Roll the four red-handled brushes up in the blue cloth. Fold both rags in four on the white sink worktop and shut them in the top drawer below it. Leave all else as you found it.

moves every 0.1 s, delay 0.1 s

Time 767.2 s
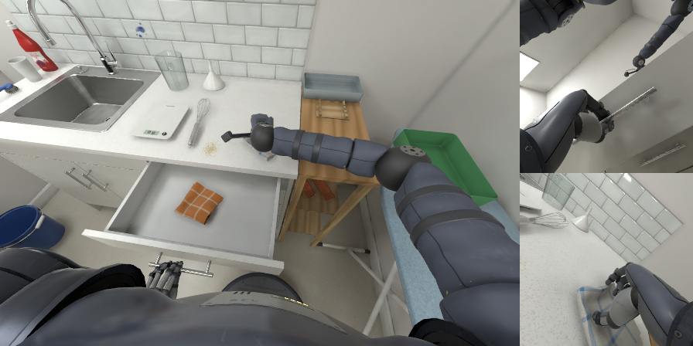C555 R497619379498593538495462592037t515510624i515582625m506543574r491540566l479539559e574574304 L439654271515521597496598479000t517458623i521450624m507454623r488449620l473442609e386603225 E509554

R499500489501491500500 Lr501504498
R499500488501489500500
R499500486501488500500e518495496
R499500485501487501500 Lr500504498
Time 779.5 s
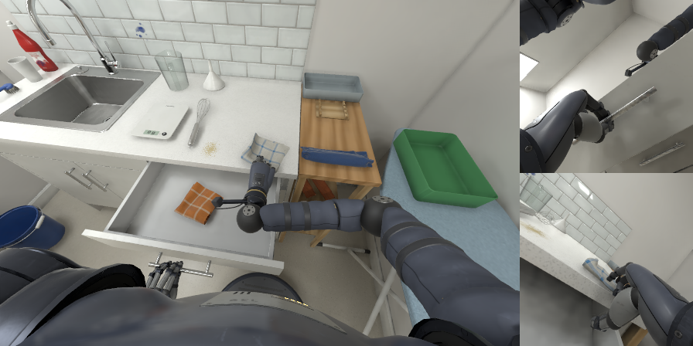C555 R500631345512575566514433573052t515501624i515593626m506543574r491540566l479539559e572601290 L439654271515521597496598479000t517458623i521450624m507454623r487450620l473443609e385603225 E509554

R500501499 Ll500503499
hold
hold
Ll501503499
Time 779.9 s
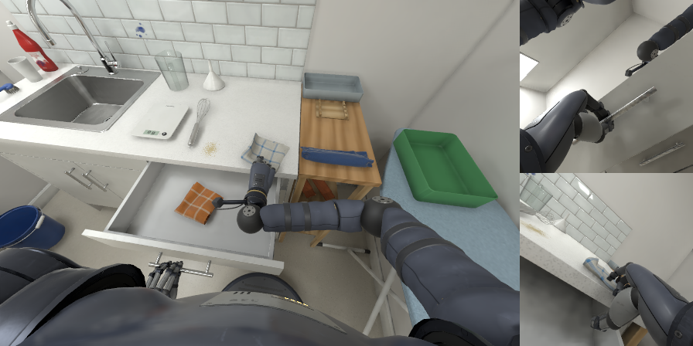C555 R501631345512574566514433573053t515501624i515593625m506543574r491540566l479539559e572602290 L439654271515521597496598479000t517458623i521450624m507454623r487450620l473443609e385603225 E509554

Lt504464479
R500501500i500499500
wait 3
R500500498500499500500i500498500
R500500497500498500500
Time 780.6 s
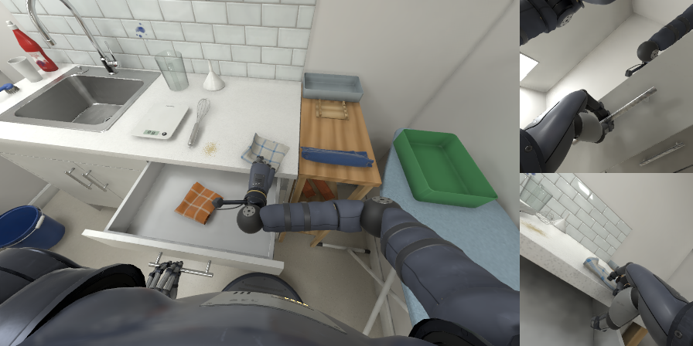C555 R500631345512574566514433573053t515501624i515594625m506543574r491540566l479539559e572602290 L439654271515521597496598479000t517458623i521450624m507454623r487450620l473443609e385603225 E509554

R499500495500497500500
R498500493499496500500i500497501
R497500491499494500500
R497500491499493500500
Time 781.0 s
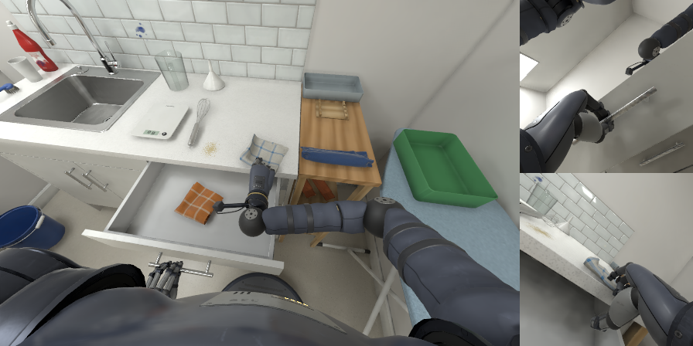C555 R500631342509575566510434574053t515501624i515594625m506543574r491540566l479539559e573602290 L439654271515521597496598479000t517458623i521450624m507454623r487450620l473443609e385603225 E509554

R497501490500492500500i501496500
R497501489500492500500
R497500490499493500500i501495500 Lr502505498
R497500491499494500500
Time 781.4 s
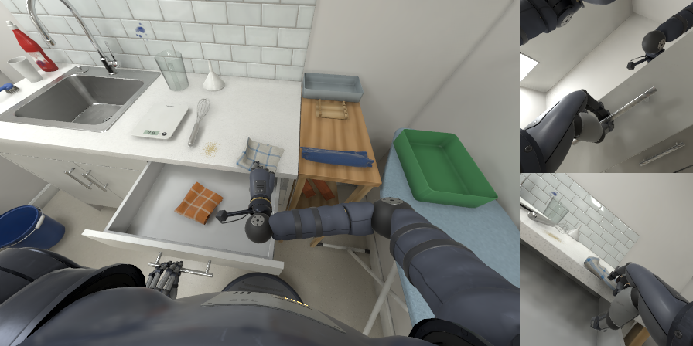C555 R498631338501575566501434575053t515501624i515594625m506543574r491540566l479539559e577601289 L438654271515521597496598479000t517458623i521450624m507454623r487450620l473443609e385603225 E509554

R498501493499495500500
R499501495499496500500
R499501496i500495501 Lr500504498
R499501498500499501500
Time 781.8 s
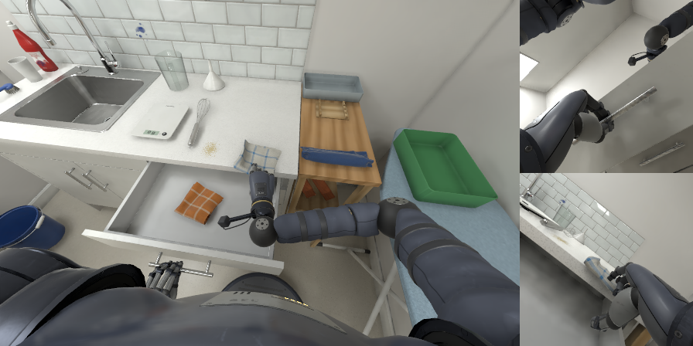C555 R497631336497575566496434575053t515501624i515594625m506543574r491540566l479539559e580600289 L438654271515521597496598479000t517458623i521450624m507454623r489450621l473443609e385603225 E509554

hold
Ri501494501 Lr501505498
R500501499
R500499500t500505500i501497501
R500497502i500498500
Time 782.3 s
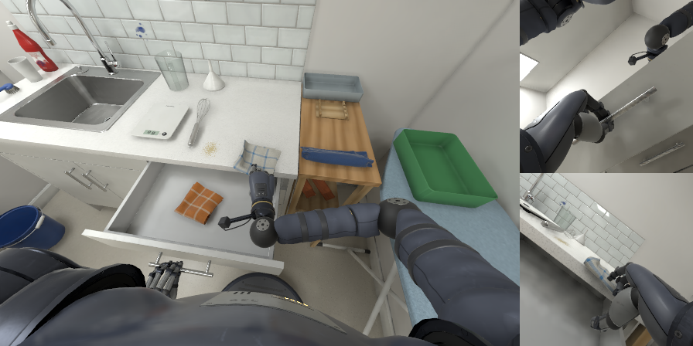C555 R497631336496575566496434575052t515501624i515593625m506543574r491540566l479539559e580600289 L438654271515521597496598479000t517458623i521450624m507454623r488450621l473443609e385603225 E509554

R500497503t500505500i500499500
R500497503t500504500 Ll501503499
R501496502t500504500i500501500
R501496501t500504500
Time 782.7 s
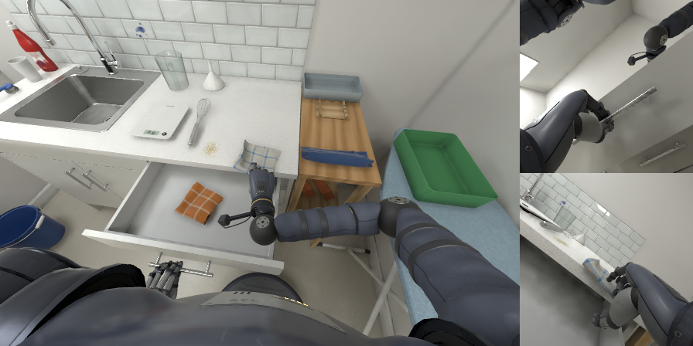C555 R497630337496575565496434575046t515507624i515592625m506543574r491540566l479539559e580600289 L438654271515521597496598479000t517458623i521450624m507454623r489450621l473443609e385603225 E509554

R500497501t500504500
R500497502t500504500
R500496502t500504500
R501497501t500503500
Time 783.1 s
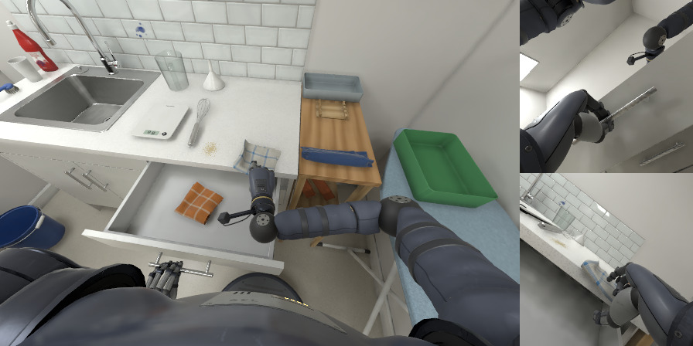C555 R497629338496575565496434575041t515512624i515593625m506543574r491540566l479539559e580599289 L438654271515521597496598479000t517458623i521450624m507454623r489450621l473443609e385603225 E509554

R500497501t500503500
R500497501
R500497501t500502500
R501497501t500502500
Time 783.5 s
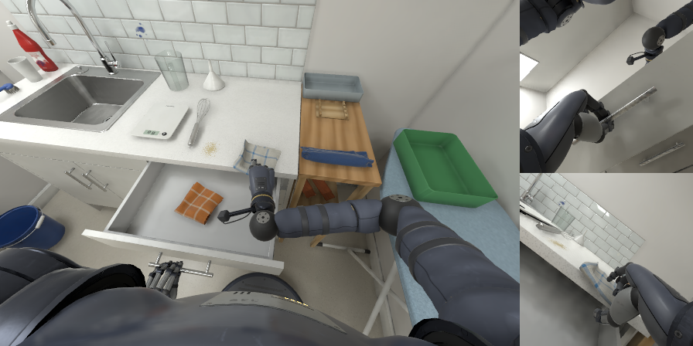C555 R497628339496576565496434575038t515515624i515593625m506543574r491540566l479539559e580599290 L438654271515521597496598479000t517458623i521450624m507454623r489450621l473443609e385603225 E509554

R501496501
R500496501t500502500
R500497502t500499500i500496501
R500497502t501507499i501489501m501500498r499501498l500500499 Ll501502499
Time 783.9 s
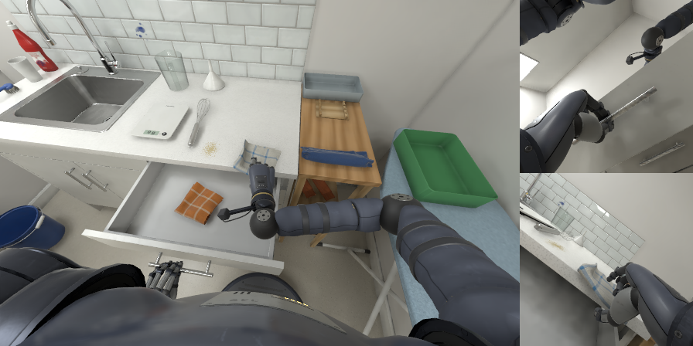C555 R497627339496575565496434575036t515517624i515593625m506543574r491540566l479539559e581598290 L438654271515521597496598479000t517458623i521450624m507454623r489450621l473443609e385603225 E509554

R500497501t500502500i500496500m501500500r499500500l500499500
R500497501i500499499l500500501
R500497501t500501500i500499499m500500501r500500501l500500501
R501497501i500496500 Ll501502499
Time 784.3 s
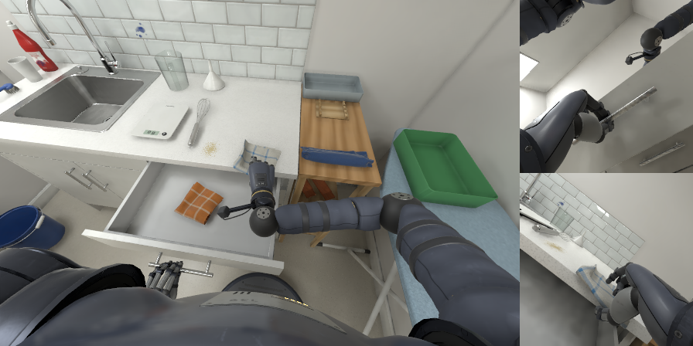C555 R497626340496575565496434575031t515519624i515587625m507543574r490540566l479539560e581598290 L438654271515521597496598479000t517458623i521450624m507454623r489450621l474442609e385603225 E509554

R501497501t500503500i500494500
R500497501i500495500 Ll501501500
R500497501t500502500i500495500
R500496502t500503500i500495500
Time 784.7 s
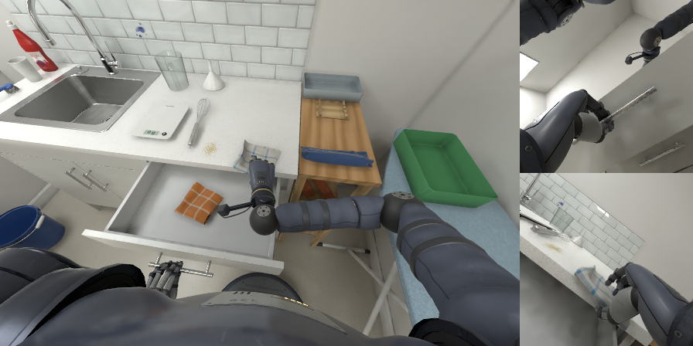C555 R497624341496576565496434575024t515522624i515579625m506543574r490540566l479539560e581597291 L438654271515521597496598479000t517458623i521450624m507454623r489450621l474442609e385603225 E509554

Ri500495500
Rt500503500i500495500
Rt500503500i500495500 Lt505464479
Rt500503500i500495500
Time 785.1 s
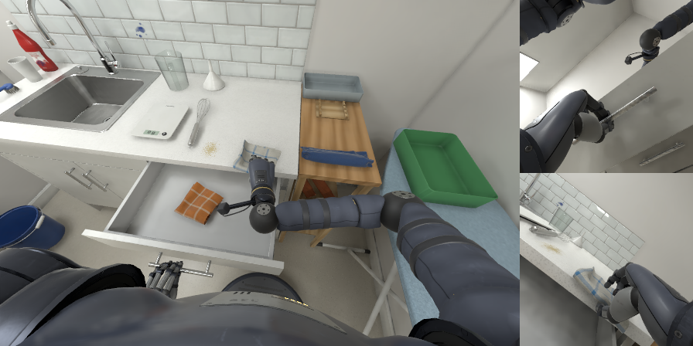C555 R497624342496575565496434575018t515525624i515574625m506543574r490540566l479539560e581597291 L438654271515521597496598479000t517458623i521450624m507454623r489450621l474442609e386603225 E509554

Rt500503500i500495500
Rt500504500i500495500 Ll500502499
Ri500495500
Rt500504500i500495500
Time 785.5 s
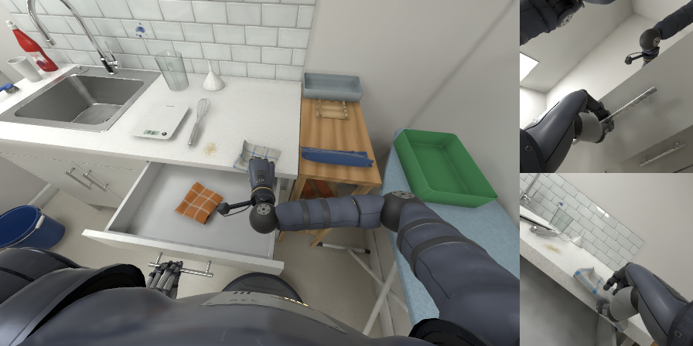C555 R497624342496575565496434575011t516529624i515568625m506543574r490540566l479539560e581597291 L438654271515521597496598479000t517458623i521450624m507454623r489450621l474442609e386603225 E509554

Rt500504500i500495500
Ri500495500 Lr500505497
Rt499504500i500495500
Rt499504500i500494500
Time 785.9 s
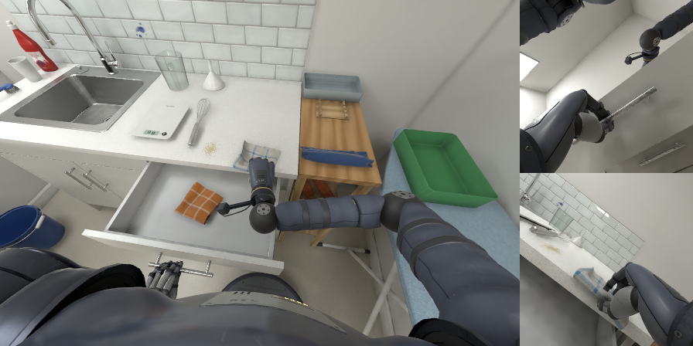C555 R497624342496575565496434575004t515533624i515561626m506543574r490540566l479539560e581597291 L439654271515521597496598479000t517458623i521450624m507454623r488450621l473442609e386603225 E509554

Rt500504500i501494500
Rt500505500i501493500 Ll501501500
Rt500505500i501493500
Rt500505500i501493499
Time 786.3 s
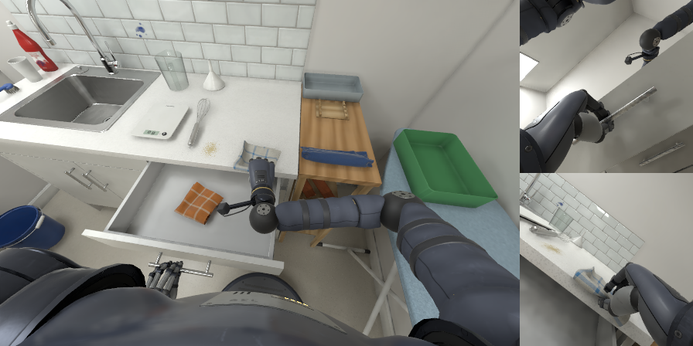C555 R497624342496575565496434575000t515537625i516556627m506543574r490540566l479539560e581597291 L439654271515521597496598479000t517458623i521450624m507454623r488450621l474442609e385603225 E509554

Rt499507500i501491498
Rt500509499i501496499
Rt501513496i502489497m500500499r500500499l500500499
Rt502521491i504480492m500500497r500500497l500500497
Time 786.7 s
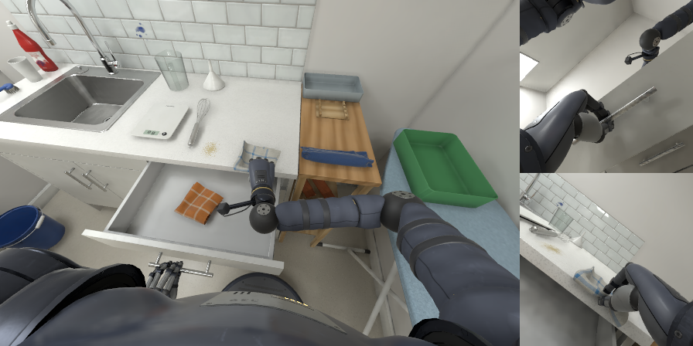C555 R497624342496575565496434575000t515538626i516554626m506543574r490540566l479539560e581597291 L438654271515521597496598479000t517458623i521450624m507454623r488450621l474442609e385603225 E509554

Rt503528487i505472487l501500497
Rt503528488m500500497r500500497
Rm500500497r500500497l501501498 Ll500502499
Rm500500497l501500498
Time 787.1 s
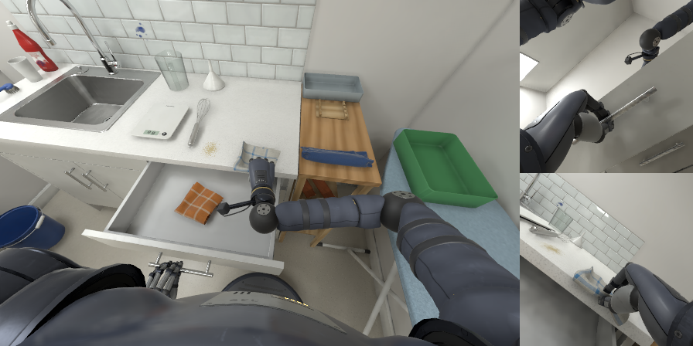C555 R497624342496575566496434575000t515538626i516553626m506543570r490540562l479540556e581597291 L438654271515521597496598479000t517458623i521450624m507454623r488450621l474442609e386603225 E509554

Rm500500497r500500497l500500498
Rm500500497l500500498 Ll500501500
Rm500500497r500501497l500500498
Rm500500497l500501498
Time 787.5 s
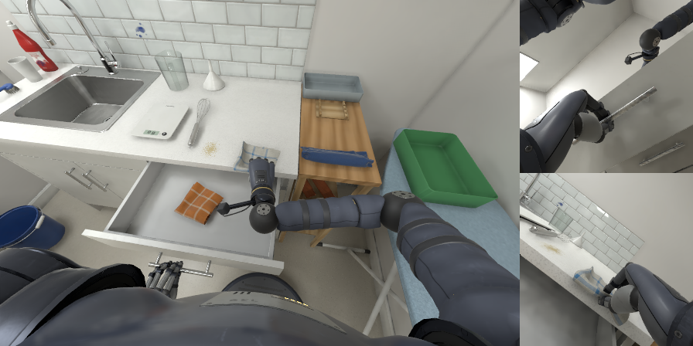C555 R497624342496575566496434575000t515538626i516553626m506543566r490540559l479540553e581597291 L439654271515521597496598479000t517458623i521450624m507454623r488450621l473442609e385603225 E509554

Rr500501498l500501498
Rm500501498r500501498 Ll501502499
Rl500501499
Rm500501499r500501499
Rr499502499 Ll500501500
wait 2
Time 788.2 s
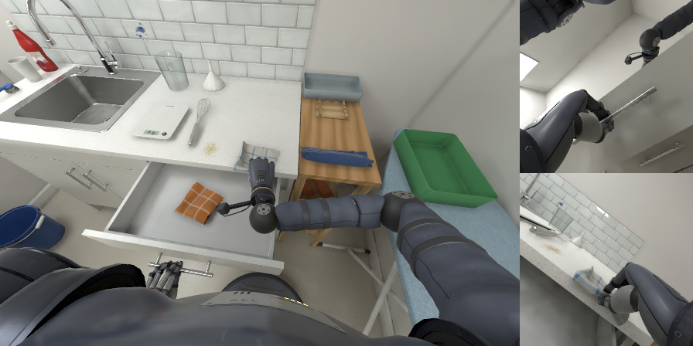C555 R497624342496575566496434575000t515538626i516553626m506545563r490543556l478542551e581597291 L439654271515521597496598479000t517458623i521450624m507454623r488450621l473442609e385603225 E509554

R498500497501499500500e500497502
R496501494501498500500
R495501493501497499500
R495502492502497499500
R495503493502497500500
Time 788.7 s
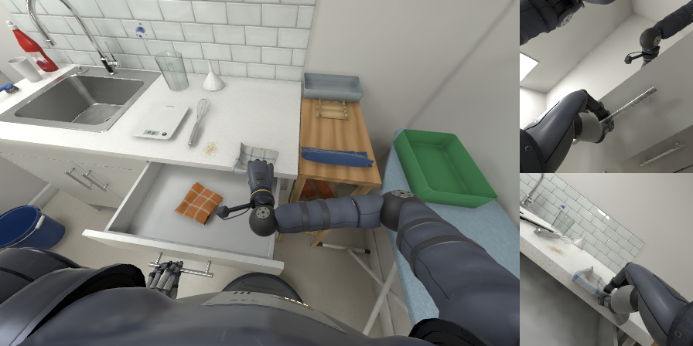C555 R495624340495575566494433574000t515538626i516553626m506545563r490543556l478542551e580597291 L439654271515521597496598479000t517458623i521450624m507454623r488450621l473442609e386603225 E509554

R495504493502497501500
R495504494502497500500
R495504494
R495506494501498500500
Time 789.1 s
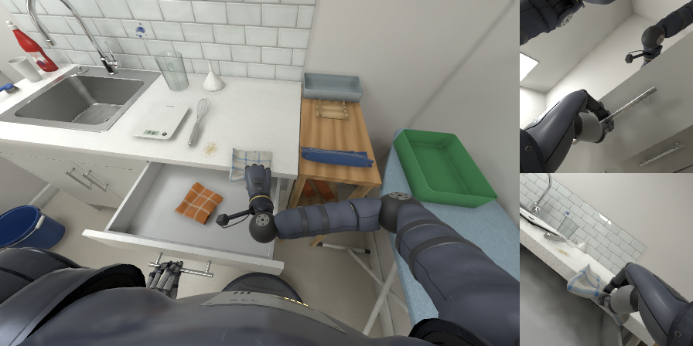C555 R493626337492572568491431572000t515538626i516553626m506545563r490543556l478542551e580598291 L439654271515521597496598479000t517458623i521450624m507454623r488450621l473442609e386603225 E509554

R496508494501497500500
R497509494501497500500
R498511495e499502499
R498512496500498501500
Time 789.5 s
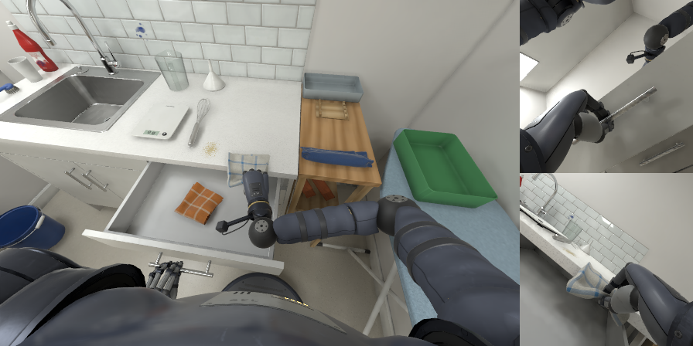C555 R491629335490572569488430571000t515538626i516553626m506545563r490543556l478542551e579600289 L439654271515521597496598479000t517458623i521450624m507454623r488450621l473442609e386603225 E509554

R498512496500497500500
R499513496500497500500
R499513497
R499514498498499500500
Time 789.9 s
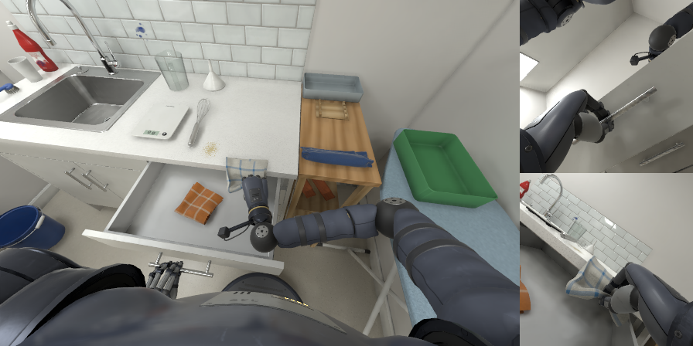C555 R490635334487571569486430570000t515538626i516553626m506545563r490543556l478542551e579601288 L439654271515521597496598479000t517458623i521450624m507454623r488450621l473442609e386603225 E509554

R498514498496500499500
R499513499495500499500e497501501
R500513499495500499500e498500501
R501512500496500499500e499501500
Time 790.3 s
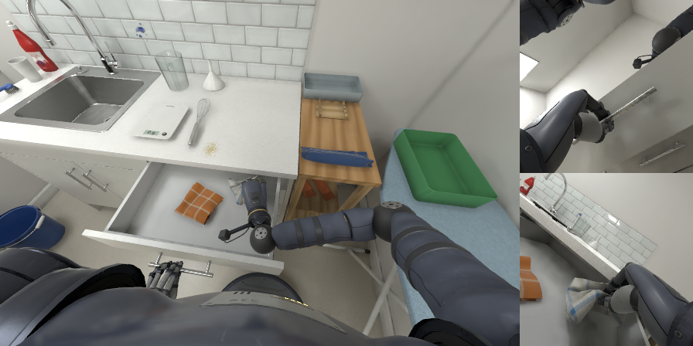C555 R489641333487575565485434573000t515538626i516553626m506545563r490543556l478542551e578602288 L439654271515521597496598479000t517458623i521450624m507454623r488450621l473442609e386603225 E509554

R500511500496500499500
R500511499496500499500
R500510499496500499500
R500508499496500499500
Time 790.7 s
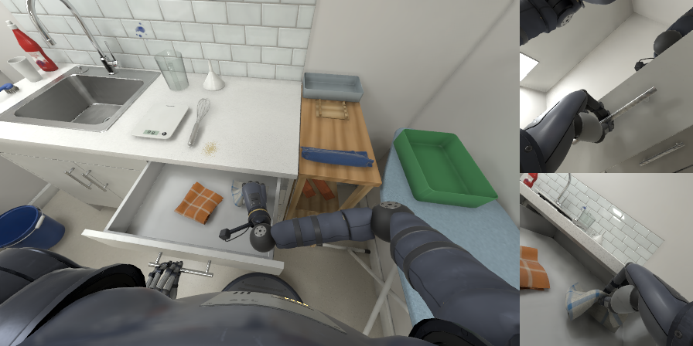C555 R489647333489579560484439578000t515538626i516553626m506545563r490543556l478542551e578603287 L439654271515521597496598479000t517458623i521450624m507454623r488450621l473442609e385603225 E509554

R500507499496500500500
R500507499496500500500
R501507499496500499500
R500506499497500499500
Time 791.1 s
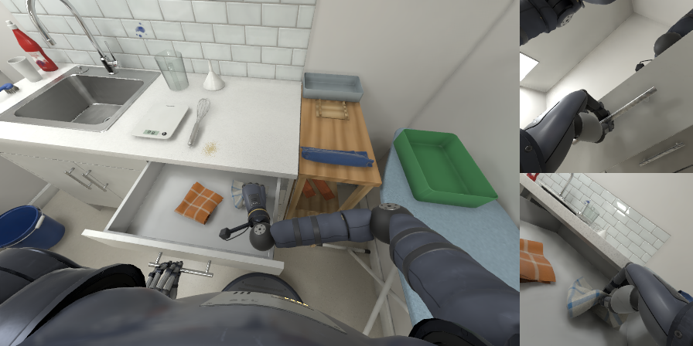C555 R489650333489583555484444581000t515538626i516553626m506545563r490543556l478542551e577604287 L439654271515521597496598479000t517458623i521450624m507454623r488450621l473442609e385603225 E509554

R500505499497500499500
R500505499497500500500
R500504499498500500500e499497502
hold
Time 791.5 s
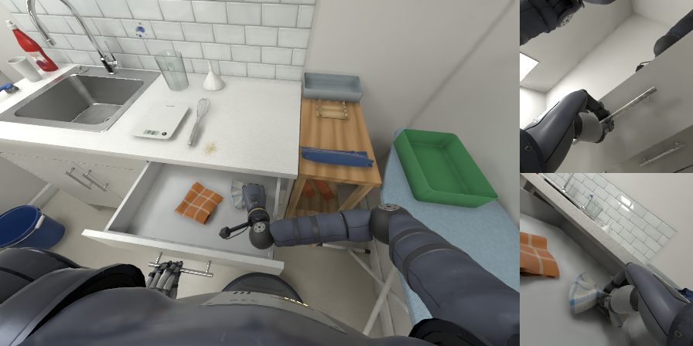C555 R489653332490585551483448584000t515538626i516553626m506545563r490543556l478542551e577604286 L439654271515521597496598479000t517458623i521450624m507454623r488450621l473442609e385603225 E509554

R500500499
hold
R500500499
hold
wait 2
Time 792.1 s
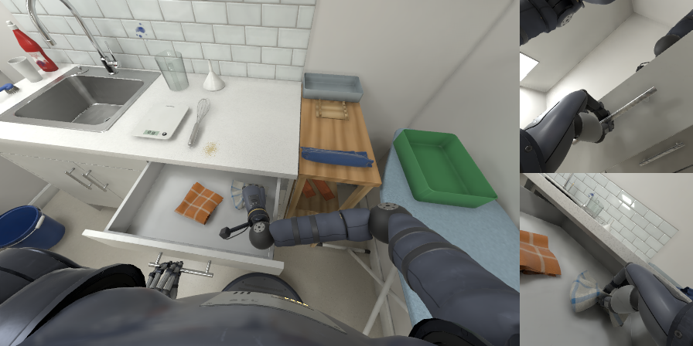C555 R489654332490586551483448584000t515538626i516553626m506545563r490543556l478542551e577604287 L439654271515521597496598479000t517458623i521450624m507454623r488450621l473442609e386603225 E509554

R500501498499500500500
R500502496498500499500
R499502494497500499500
R499502493497500500500
R499503492496500500500
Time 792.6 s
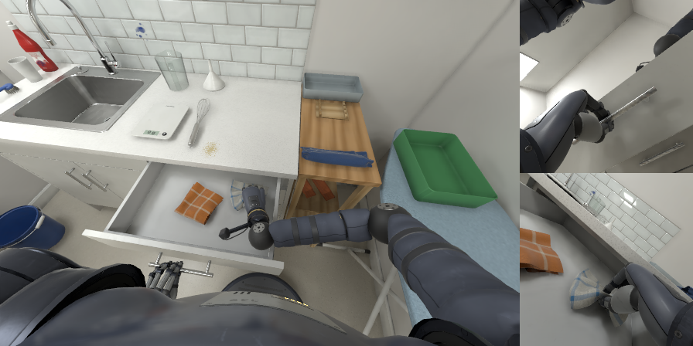C555 R489655331491587548483451585000t515538626i516553626m506545563r490543556l478542551e577604287 L439654271515521597496598479000t517458623i521450624m507454623r488450621l473442609e386603225 E509554

R500503492496500499500
R499502491496500499500
R499502491496500499500
R499501492497500499500
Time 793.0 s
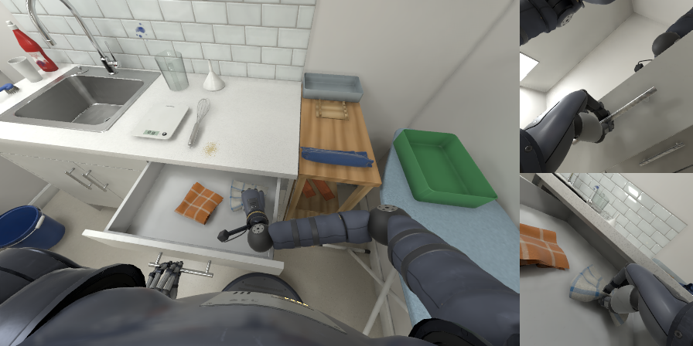C555 R489656327491590543482456588000t515538626i516553626m506545563r490543556l478542551e576605286 L439654271515521597496598479000t517458623i521450624m507454623r488450621l473442609e386603225 E509554

R500501493497500500500
R500500493497500500500
R500500494
R500500496499500499500
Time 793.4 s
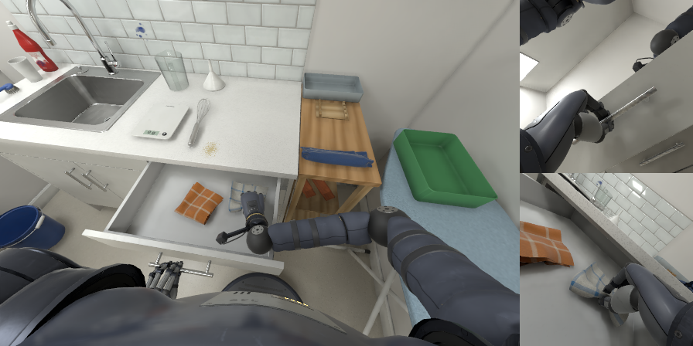C555 R489657324492592539482460590000t515538626i516553626m506545563r490543556l478542551e576605285 L439654271515521597496598479000t517458623i521450624m507454623r488450621l473442609e386603225 E509554

R500500498 Lt504464479
hold
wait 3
R500499499t503526489i505475489
R500498499t501510495i502492496m500499503r500499502l500500501
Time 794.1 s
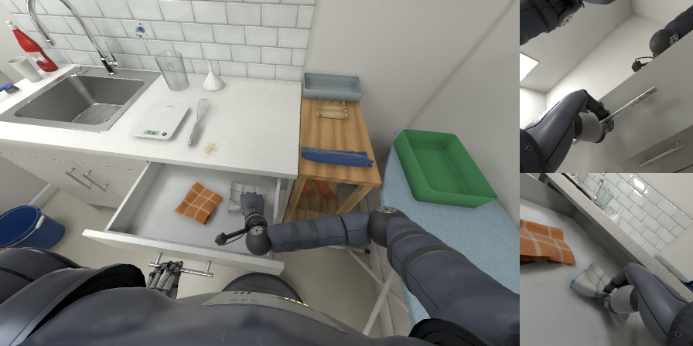C555 R488657323493592538482461590000t515538626i516553626m506545563r490543556l478542551e576606285 L439654271515521597496598479000t517458623i521450624m507454623r488450621l473442609e386603225 E509554

R500497498t500485500i499518501m500498507r500499504l501498506
R501497498t500471499i499529500m500499507r500498509l501498507
R501498498t500468499i498534499m500500505
R501498498t500482499i499519499l501499503
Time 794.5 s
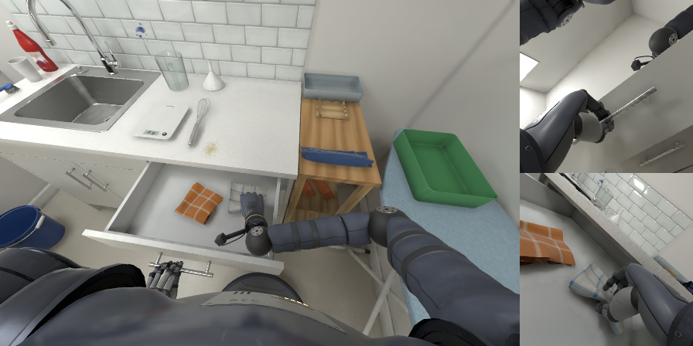C555 R489656323493592538482461590032t515514625i515579626m506543570r490541564l479540558e576605285 L439654271515521597496598479000t517458623i521450624m507454623r488450621l473442609e386603225 E509554

R500498498i500506499m500500504r500500502l500500501e500497503
R500499498l500500501
R500498498
hold
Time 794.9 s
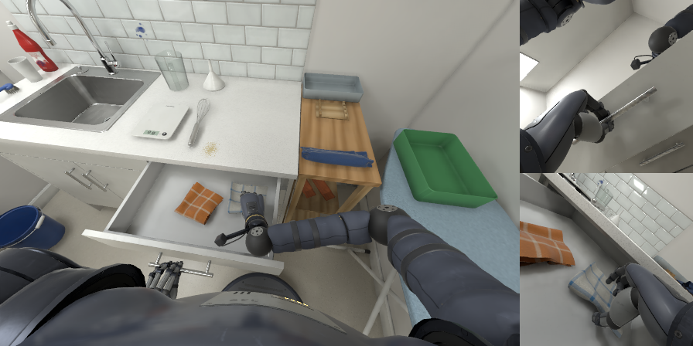C555 R489655322493592538482461590041t515508624i515585625m506543574r490541566l478539559e576605286 L439654271515521597496598479000t517458623i521450624m507454623r488450621l473442609e386603225 E509554

R501498498
R501498498t500501500
R501498498
R500498498
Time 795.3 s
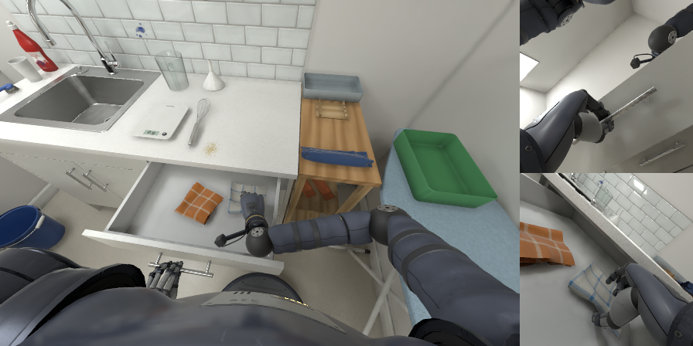C555 R489655322493592538482461590042t515508624i515585625m506543574r490541566l478539560e577605286 L439654271515521597496598479000t517458623i521450624m507454623r488450621l473442609e386603225 E509554

R500498498
R500498498
R501498498
R501498498
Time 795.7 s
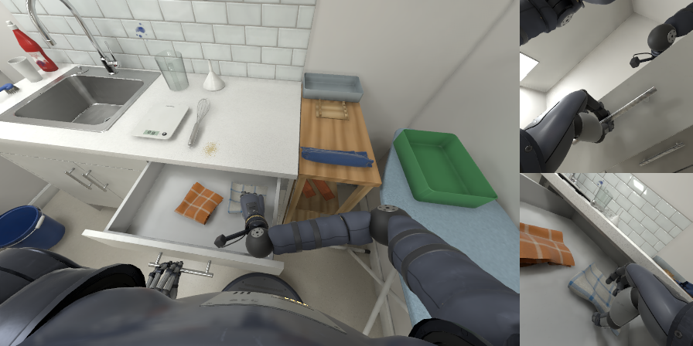C555 R489654321493592538482461590041t515508624i515585625m506543574r490541566l478539560e577605286 L439654271515521597496598479000t517458623i521450624m507454623r488450621l473442609e386603225 E509554

R500498498
R500498498
hold
R501498498
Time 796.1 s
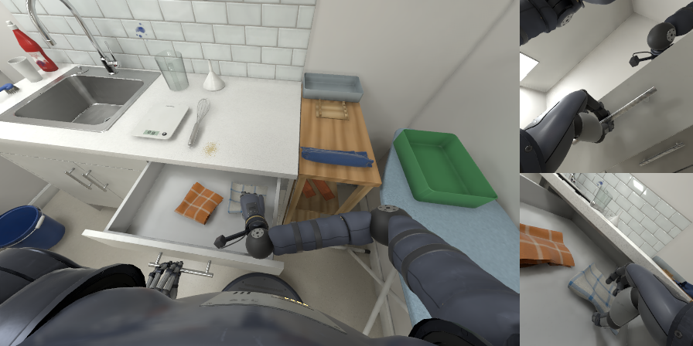C555 R489653321493592538482461590041t515508624i515585625m506543574r490541566l478539560e577605286 L439654271515521597496598479000t517458623i521450624m507454623r488450621l473442609e386603225 E509554

R501494498
R500489499
R500485499
R501484499
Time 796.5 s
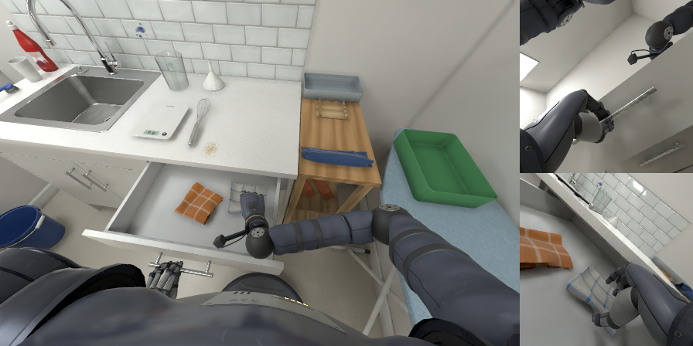C555 R489650320493592538482461590041t515508624i515585625m506543574r490541566l478539560e577604286 L438654271515521597496598479000t517458623i521450624m507454623r488450621l473442609e386603225 E509554

R501483499e502493506
R502482499e502492507
R503481498500498500500e506491505
R506481498500496500500e512490504
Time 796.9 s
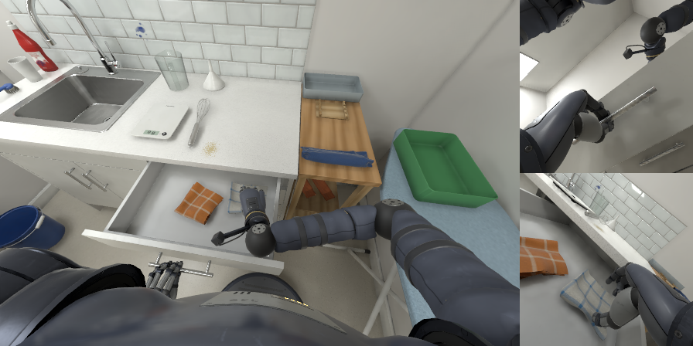C555 R489643320493592538481461590041t515508624i515585625m506543574r490541566l478539560e578602288 L439654271515521597496598479000t517458623i521450624m507454623r488450621l473442609e386603225 E509554

R509482498501494501500e518487503
R512483498501492501500e523485502
R513484498501491501500e525483501
R514484498501492500500
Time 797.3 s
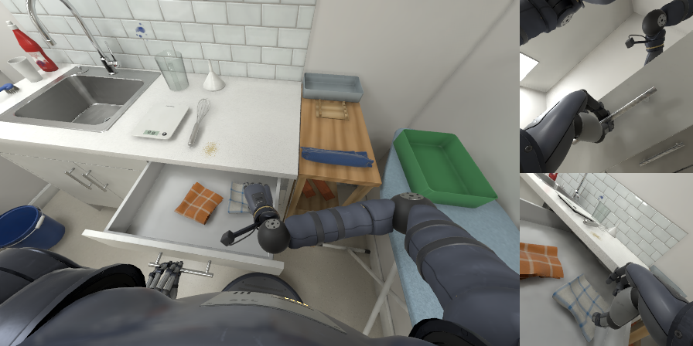C555 R493635319488592538473460588041t515508624i515585625m506543574r490541566l478539560e585596290 L439654271515521597496598479000t517458623i521450624m507454623r488450621l473442609e386603225 E509554

R513484498501492500500
R512484498501492501500
R512485498501492501500
R511487498501493501500
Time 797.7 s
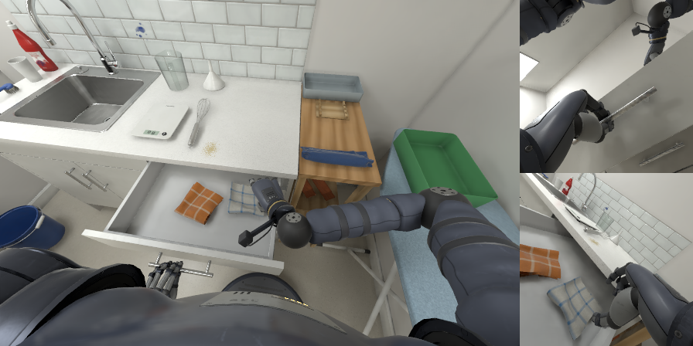C555 R499628319483591538463459583041t515508624i515585625m506543574r490541566l478539560e596589289 L439654271515521597496598479000t517458623i521450624m507454623r488450621l473442609e385603225 E509554

R510488498500494500500
R509489498500494500500e516483497
R509490499501495500500e515484497
R508491499501496500500
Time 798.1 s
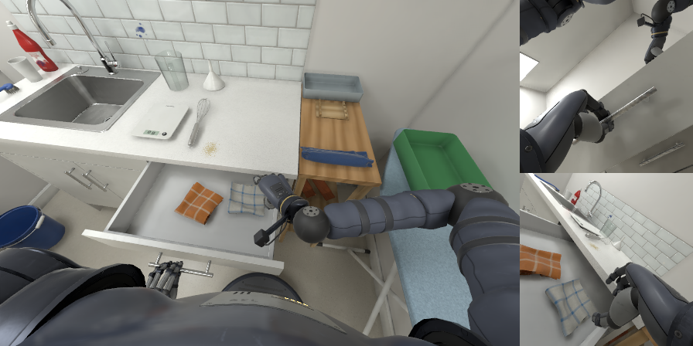C555 R503624318479591536455458579041t515508624i515585625m506543574r490541566l478539560e604582287 L439654271515521597496598479000t517458623i521450624m507454623r488450621l473442609e386603225 E509554

R505495499500497500500
hold
hold
hold
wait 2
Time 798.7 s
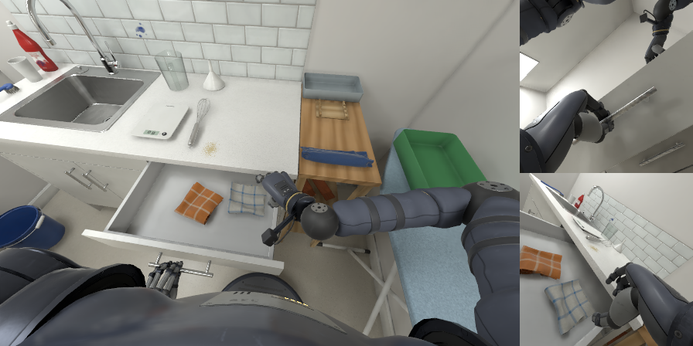C555 R504622318478591536453458577041t515508624i515585625m506543574r490541566l478539560e607579286 L438654271515521597496598479000t517458623i521450624m507454623r488450621l473442609e385603225 E509554

R500500499
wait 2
R501495501500501500500
R503491502
R504488504499501500500
R505487505499502499500
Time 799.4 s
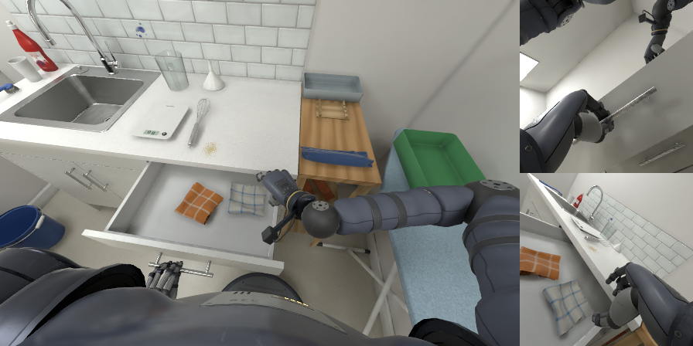C555 R505619319478591535454458578041t515508624i515585625m506543574r490541566l478539560e608577287 L439654271515521597496598479000t517458623i521450624m507454623r488450621l473442609e385603225 E509554

R506486505498502499500
R506484506498502499500
R506483506498502499500e502481505
R506482506499502499500
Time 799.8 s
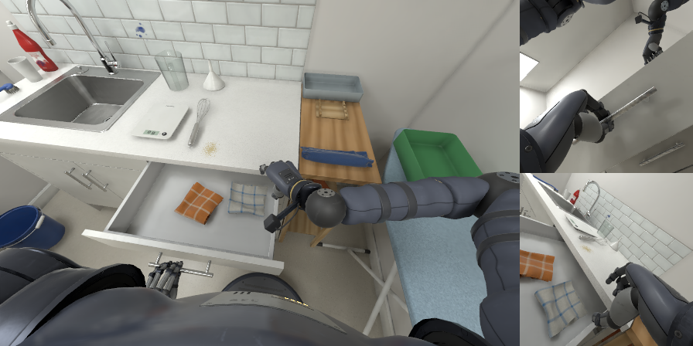C555 R507613322481592534455461581041t515508624i515585625m506543574r490541566l478539560e609573287 L438654271515521597496598479000t517458623i521450624m507454623r488450621l473442609e385603225 E509554

R506482507499502499500
R506483507498502499500
R506485506498502499500
R505487505499502499500
